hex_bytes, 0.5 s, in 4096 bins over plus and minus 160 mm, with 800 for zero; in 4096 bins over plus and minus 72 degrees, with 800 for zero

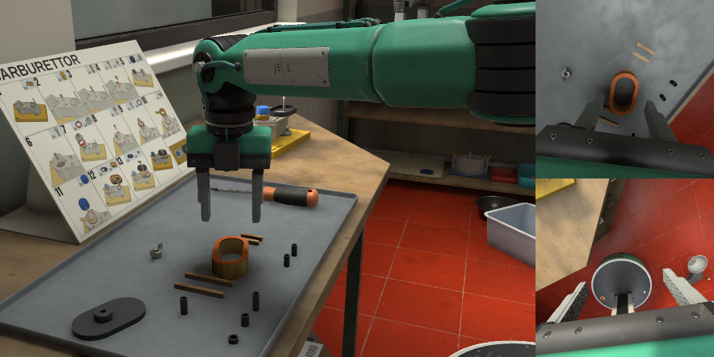R 336 144 1358, 0 100 0, 60 0 80, 110. L -49 320 733, 0 100 0, 100 0 -5, 60. Base. Camera 404, 0 34 94, 100 -1 0

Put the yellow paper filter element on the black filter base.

8008008008008008000007A37F08C27FE8067F8739800800800
